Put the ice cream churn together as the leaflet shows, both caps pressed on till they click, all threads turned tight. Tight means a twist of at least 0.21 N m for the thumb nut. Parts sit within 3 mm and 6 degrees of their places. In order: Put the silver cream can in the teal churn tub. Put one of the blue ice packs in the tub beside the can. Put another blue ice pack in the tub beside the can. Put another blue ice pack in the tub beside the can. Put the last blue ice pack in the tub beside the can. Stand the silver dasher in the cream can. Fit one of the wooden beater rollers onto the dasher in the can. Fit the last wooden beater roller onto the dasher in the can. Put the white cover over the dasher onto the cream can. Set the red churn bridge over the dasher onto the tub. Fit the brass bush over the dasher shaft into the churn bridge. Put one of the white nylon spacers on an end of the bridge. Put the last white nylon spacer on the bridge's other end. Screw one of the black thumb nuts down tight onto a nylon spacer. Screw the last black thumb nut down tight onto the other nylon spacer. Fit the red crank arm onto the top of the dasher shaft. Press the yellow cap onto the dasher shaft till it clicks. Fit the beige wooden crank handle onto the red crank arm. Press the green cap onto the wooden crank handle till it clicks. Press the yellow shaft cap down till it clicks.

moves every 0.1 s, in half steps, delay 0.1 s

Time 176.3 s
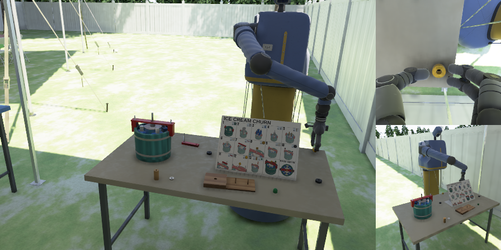C521 R701697693501600503528497596037t500470658i515529660m485529660e602567685

R499518502
hold
hold
Rt500505500i500496500m500496500
Ri500495500m500495500
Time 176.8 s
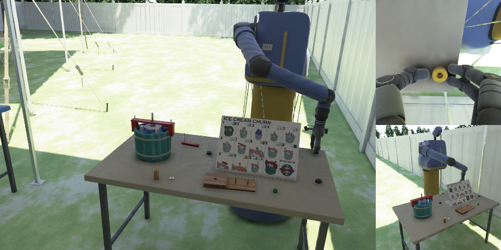C521 R700700693501600503528497596037t500470658i515529660m485529660e601571686

Rt500505500i500495500m500495500
Ri500495500m500495500
Rt500502500i500495500m500495500
Rt500502500i500495500m500495500
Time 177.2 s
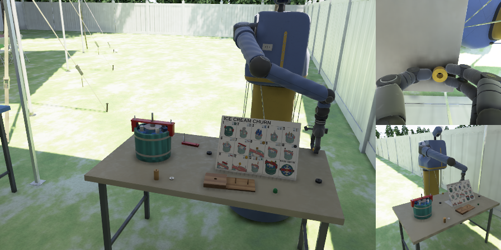C521 R700700693501600503528497596026t500475658i515523660m485524660e601571686

Rt500503500i500495500m500495500
Rt500499500i500499500m500499500
Rt500504497i500497498m500497498
Rt500509495i500493496m500493496
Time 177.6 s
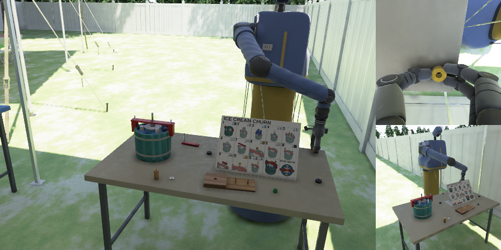C521 R700700693501600503528497596021t500476659i515520661m485520661e601571686

Rt500513494i500490495m500490495
Rt500511495
Rt500512495i500489496m500489496
hold
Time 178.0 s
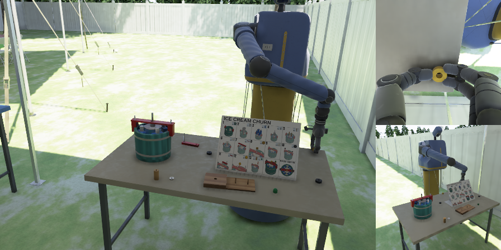C521 R700700693501600503528497596018t500478657i515519659m485519659e601571686

hold
R501470503m500490495
R499440502
R496412498
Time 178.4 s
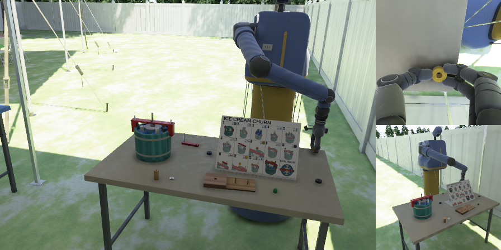C521 R700699693501600503528497596018t500478658i515518660m485519660e601570686

R491398500
R480390500
R468390499e457426490
R453398497e444426493
